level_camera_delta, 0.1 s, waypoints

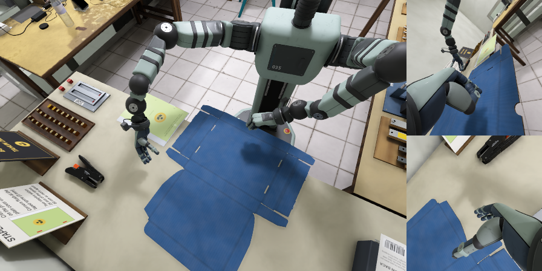R -244 700 299, 55 44 -71, -65 76 -4, 81, tips 13 -11 103, 18 89 104, 3 89 105, -10 90 102. L 150 742 441, -38 93 -1, 93 38 1, 0, tips 18 -37 68, 14 -40 105, 5 -36 63, -9 -34 56. Base. Camera 1606, -6 87 48, 100 6 0

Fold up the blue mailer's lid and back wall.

R500500500500499500499t500499499i500499500m500500500r500500500 L500500500t500500500i500500500m500500500r500501500 B500500500
